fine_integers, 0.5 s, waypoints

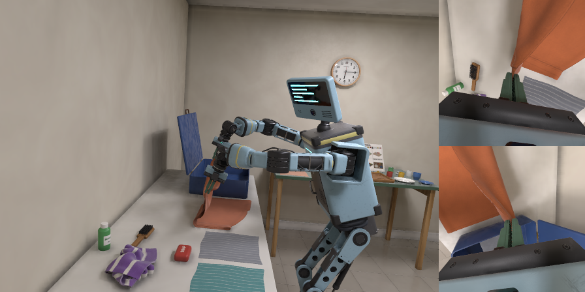R 665 -197 288, 37 -1 -93, 93 1 37, 4. L 664 177 188, 37 0 -93, -93 -1 -37, 3. Base. Camera 529 1685 662, 6 -99 -16, -100 -7 6
66537,-19716,28808,20043,20129,3786,355,66394,17736,18822,-20316,20062,-3909,319,0,0,0

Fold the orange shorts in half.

72267,-20012,29021,19580,19656,4565,0,70899,17993,18705,-19836,19468,-4709,454,19,2,0
